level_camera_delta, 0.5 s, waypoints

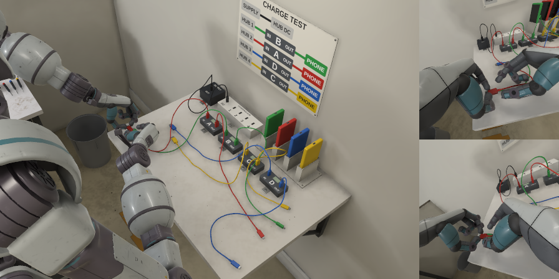R -285 1023 1011, -57 47 67, 78 5 63, 14, tips 22 34 153, 23 83 155, 9 54 93. L -315 1042 1050, 23 94 -25, -73 0 -68, 2, tips 24 -41 133, 27 -72 135, 9 -56 79. Base. Camera 1882, 0 73 69, 100 0 0

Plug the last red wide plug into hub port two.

R486513514503504502499t500500500i500500500m500500501 L499500500500500500498t501492497i501507496m500500500 B500500500
